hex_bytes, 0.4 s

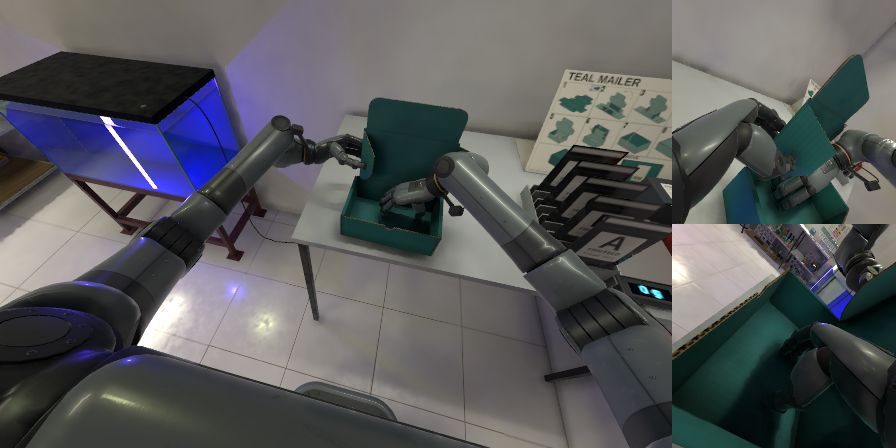R 183 571 465, 1 100 5, -96 -1 29, 65, tips 17 6 124, 27 87 125, 6 88 124, -16 88 121. L 77 436 547, 84 23 -49, -50 1 -86, 31, tips 17 -28 122, 26 -73 124, 6 -78 124, -15 -78 121. Base. Camera 1369, 0 79 61, 100 0 0

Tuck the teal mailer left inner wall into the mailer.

8008008008008008004748008008008008008008008008008008008008237D087895F84F7B3CBB7EB8588218038137FE800830800811851800800800800
